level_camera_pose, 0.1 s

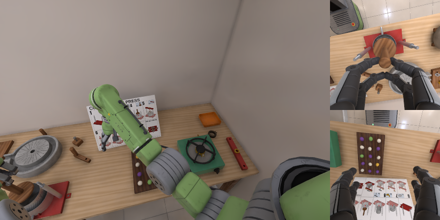R -202 553 374, 0 100 0, -94 0 -34, 126, tips 18 -72 147, 18 72 146, -18 73 147, -18 -72 147. L -623 587 222, -2 100 0, -100 -2 -1, 17, tips 19 16 145, 18 -17 146, -18 -5 141, -18 5 141. Base. Camera 843, 0 69 72, 100 0 0
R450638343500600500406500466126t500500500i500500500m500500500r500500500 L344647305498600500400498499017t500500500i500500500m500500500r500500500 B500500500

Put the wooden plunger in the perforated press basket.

R450638344t500500501 L344647306499600499400499499002t500473486i500537479m500523485r500475484
